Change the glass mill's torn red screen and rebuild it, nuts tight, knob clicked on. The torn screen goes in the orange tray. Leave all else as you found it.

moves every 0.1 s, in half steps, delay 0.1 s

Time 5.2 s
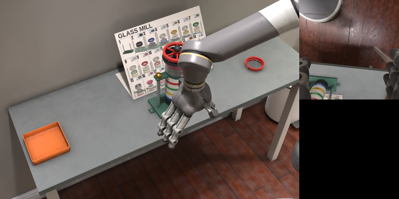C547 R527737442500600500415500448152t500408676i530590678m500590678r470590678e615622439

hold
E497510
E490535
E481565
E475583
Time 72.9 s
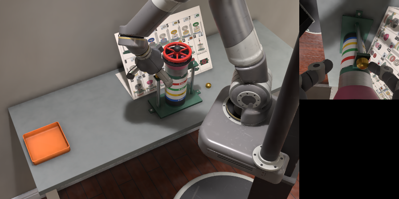C547 R506758519536590525445499584071t500455671i530624657m500549674r470624657e538621470

R492502476m500491499
R486502486m500490499
R470504523m500490499
R459504555m500497500
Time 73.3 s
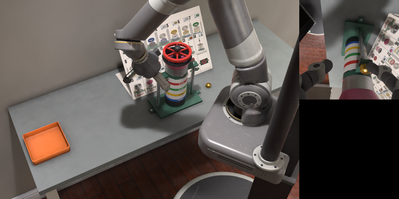C547 R503758514536590525445499584065t500455671i530624657m500543673r470624657e537621469

R471504545m500502500
Rm500504501
hold
hold
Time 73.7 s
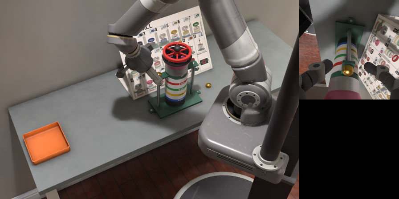C547 R497758522537590524445500584063t500455671i530624657m500541673r470624657e531624473

R480500533m500501500
R466498560
R483500549
R508500520
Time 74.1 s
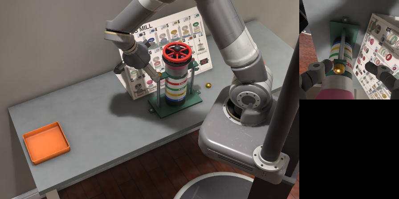C547 R494758529537590524445500584065t500455671i530624657m500543674r470624657e528626475

R523498502
R529500502
R529502508t500500501
R529504515
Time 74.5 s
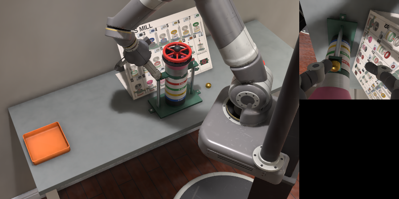C547 R496758530537590524446500584067t500453671i530624657m500543674r470624657e530626476

R522504521t500503501
R517502523t500505500
R513502517t500507500
R514502503
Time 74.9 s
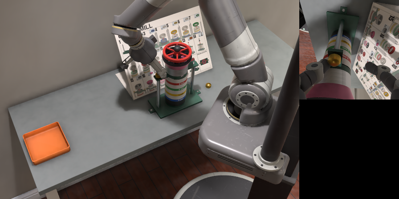C547 R501758534537590524446500584070t500450672i530624657m500543674r470624657e531625477

R519500475t500507500
R527500448t500505499
R539498439t500500499
R545496444t500498500
